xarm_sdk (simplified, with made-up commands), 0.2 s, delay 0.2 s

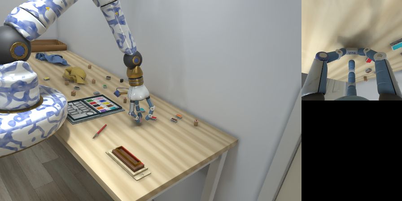R 516 -88 32, 15 -20 -97, 98 15 12, 31, tips 0 -24 147, 21 13 146, -20 11 145. Base. Camera -121 -761 517, 65 65 -40, 74 -67 12
arm.set_servo_cartesian([516.4, -87.6, 31.9, 173.0, 12.9, 97.3])
arm.set_gripper_position(188)
arm.move_thumb(0.0, -23.8, 146.6)
arm.move_index(20.8, 13.1, 146.4)
arm.move_middle(-19.8, 11.4, 145.2)
base.move(0.0, 0.0, 0.0)

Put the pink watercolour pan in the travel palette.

arm.set_servo_cartesian([511.8, -83.2, 35.6, 163.9, 26.8, 94.1])
arm.set_gripper_position(167)
arm.move_thumb(0.0, -21.5, 145.5)
arm.move_index(18.9, 10.2, 145.4)
arm.move_middle(-20.1, 11.5, 145.6)
base.move(0.0, -0.1, 0.0)
